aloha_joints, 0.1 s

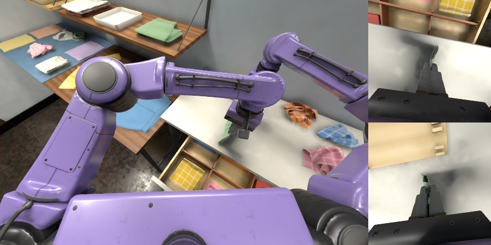R joints 112 62 76 99 -41 -115 -71, 509 -315 235, 0 0 -100, -57 -82 0, 8. L joints 114 -15 84 79 -34 -100 88, 335 -194 235, 0 0 -100, 57 82 0, 2. Torso joints 689. Base. Camera 119 -3 649, 53 -2 -85, -3 -100 0
[1.995, -0.269, 1.470, 1.383, -0.594, -1.738, 1.528, 0.03, 1.952, 1.081, 1.325, 1.730, -0.722, -2.000, -1.236, 0.08, 0.689, 0.000, 0.000, 0.000]

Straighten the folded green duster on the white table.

[2.015, -0.273, 1.485, 1.362, -0.560, -1.768, 1.531, 0.03, 1.976, 1.072, 1.325, 1.714, -0.686, -2.034, -1.224, 0.07, 0.689, 0.000, 0.000, 0.000]
